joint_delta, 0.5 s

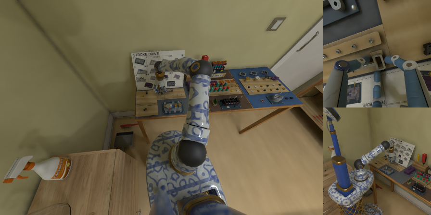R joints 30 62 49 82 -54 58 -1, 619 -13 19, 5 -3 -100, 83 55 3, 42, tips 0 -29 146, 25 14 147, -25 15 146. Torso joints 527. Base. Head -14 57. Camera 8 134 728, 52 -13 -84, -25 -97 0

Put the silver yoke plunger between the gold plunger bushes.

R500500500500500499500488t500507500i493496500m505497500 B500500500 E499500
